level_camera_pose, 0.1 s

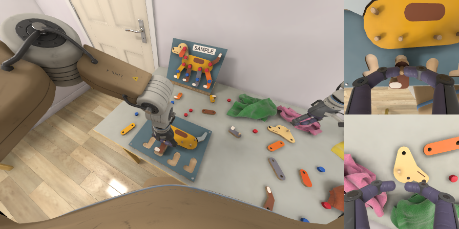R 600 474 286, -2 100 0, -99 -2 -12, 14, tips 0 -18 128, 0 12 128. L -37 500 207, 0 100 0, 89 0 -46, 3, tips 0 10 129, 0 -9 130. Base. Head 0 53. Camera 553, 0 80 59, 100 0 0
R650619322498600500401498488014t500500500i500500500 L491625302500600500589500454003t500500500i500500500 B500500500 E500500

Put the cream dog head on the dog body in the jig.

R652622322500600501401500489020t500500501i500506502 L491625302500600500589500454000t500489493i500521484 E501500
